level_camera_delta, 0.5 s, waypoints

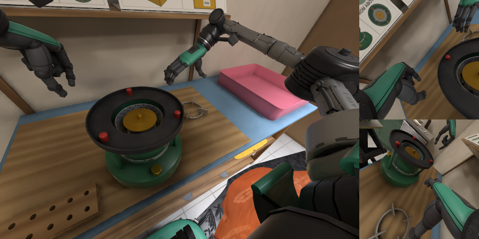R 52 257 478, -1 100 0, -87 -1 -49, 96, tips 16 -37 106, 21 130 107, 4 130 108, -12 131 104, -31 125 83. L -255 175 268, 0 100 -1, 14 -1 -99, 17, tips 15 -25 124, 15 -69 126, 6 -43 74, -10 -40 66, -21 -39 60. Base. Head -29 37. Camera 451, 5 70 71, 100 -7 0

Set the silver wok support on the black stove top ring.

R539617528500501500500t499500501i500500500m500499500r500500500l500500500 L500500500t500501500i500500500m500500500l500500500 B500500500
